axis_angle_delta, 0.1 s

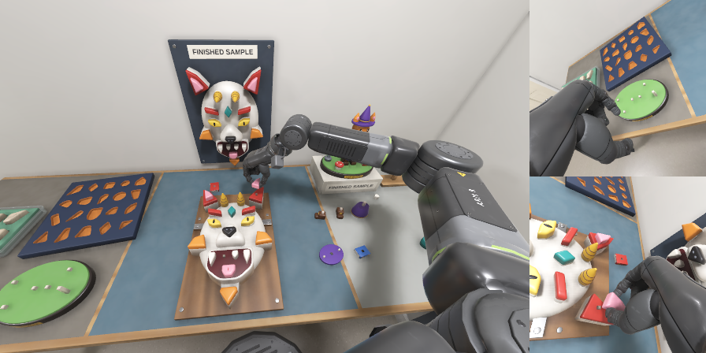R 508 -162 120, 0 0 -100, 63 77 0, 7, tips 15 31 124, 15 62 125, 7 45 63, -10 43 56, -22 42 51. L 273 419 225, 0 0 -100, -100 0 0, 24, tips 15 -20 124, 15 -74 125, 6 -44 74, -10 -40 66, -21 -39 59. Base. Camera 89 -29 550, 69 -27 -68, -35 -94 1

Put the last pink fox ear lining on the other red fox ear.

right position: 0.0 0.0 -0.5; rotation: 0.89 -0.43 -0.13 0.2; gripper: 0.0; thumb: 0.1 1.0 -0.3; index: 0.1 -1.0 -0.3; middle: 0.0 0.0 0.0; ring: 0.0 0.0 0.0; little: 0.1 -0.1 0.1
left position: 0.0 0.0 0.0; thumb: 0.0 0.0 0.0; index: 0.0 0.0 0.0; middle: 0.0 0.0 0.1; ring: 0.0 0.0 -0.1; little: 0.1 0.0 0.0
base: 0.0 0.0 0.0
